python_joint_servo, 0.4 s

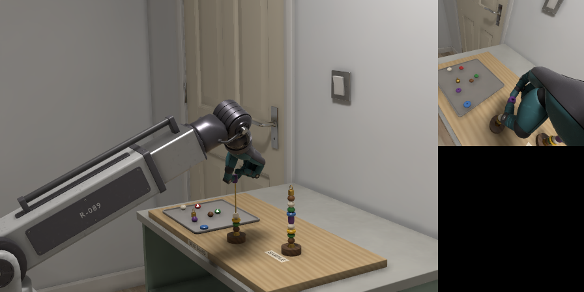R joints 0 112 91 30 -83 -14, 645 118 173, -14 31 -94, 91 41 0, 0, tips 18 35 104, 19 59 105, 7 33 77, -8 30 70, -17 31 62. Torso joints 481. Base. Camera -90 -1268 615, 44 87 -22, 89 -45 -3
arm.servo_j([0.007, 1.957, 0.091, 0.529, -1.454, -0.241])
arm.gripper.move(0.000)
arm.move_thumb(0.018, 0.035, 0.104)
arm.move_index(0.019, 0.059, 0.105)
arm.move_middle(0.007, 0.033, 0.077)
arm.move_ring(-0.008, 0.030, 0.070)
arm.move_little(-0.017, 0.031, 0.062)
torso.move(0.481)
base.move(0.000, 0.000, 0.000)

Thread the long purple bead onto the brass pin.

arm.servo_j([0.007, 1.928, 0.085, 0.530, -1.429, -0.256])
arm.move_thumb(0.018, 0.036, 0.102)
arm.move_index(0.020, 0.055, 0.103)
arm.move_middle(0.007, 0.033, 0.078)
arm.move_ring(-0.008, 0.030, 0.069)
arm.move_little(-0.016, 0.031, 0.063)
